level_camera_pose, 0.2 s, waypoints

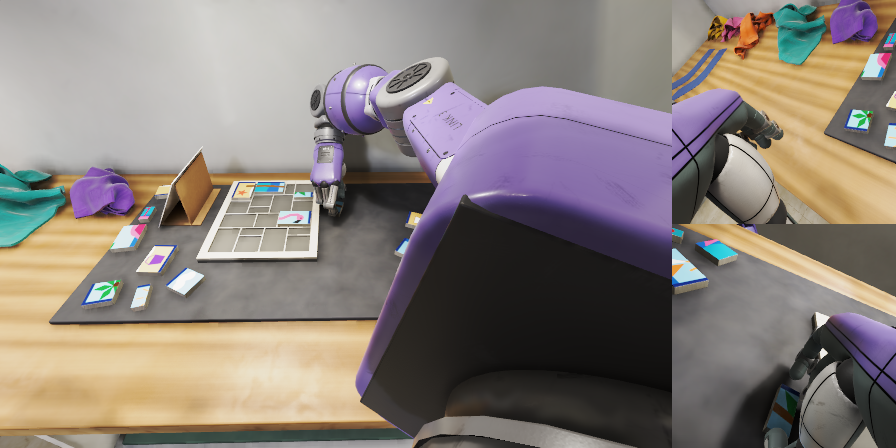R 5 383 516, 14 99 -6, -23 -3 -97, 31, tips 16 15 108, 16 78 108, 6 43 74, -10 40 66. L -305 198 123, 0 100 0, 87 0 -49, 96, tips 15 12 123, 21 -106 124, 4 -106 125, -13 -107 122. Base. Head -61 40. Camera 404, 0 64 77, 100 0 0
R501596379514599494477497403031t500500500i500500500m500500500r500500500 L424550281500600500587500451096t500500500i500500500m500500500r500500500 B500500500 E500500

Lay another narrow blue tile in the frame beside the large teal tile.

R501597379515599494477497403031t500501500r500500499
